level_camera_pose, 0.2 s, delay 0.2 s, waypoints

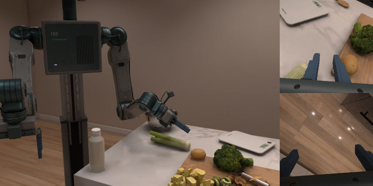R -372 387 765, 0 100 0, 94 0 33, 110. L 202 431 1114, 82 57 -8, 0 -14 -99, 25. Camera 552, 0 23 97, 100 0 0
R407597441500600500594500533110 L550608529582557492500486401025

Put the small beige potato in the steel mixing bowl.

L550611511579561496500492400070
